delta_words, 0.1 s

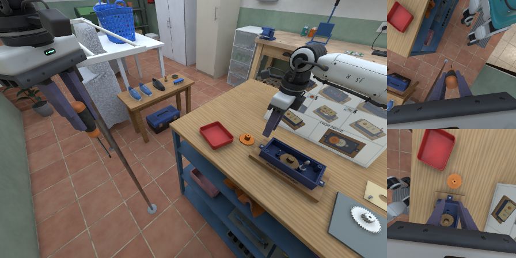R 288 392 395, 0 100 1, 72 -1 69, 41. L -258 231 266, 0 100 0, -21 0 -98, 29. Camera 1370, 0 70 71, 100 0 0

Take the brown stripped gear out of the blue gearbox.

R right 31 down 2 near 36 tipnear 1 L right 0 tipaway 0 close 29
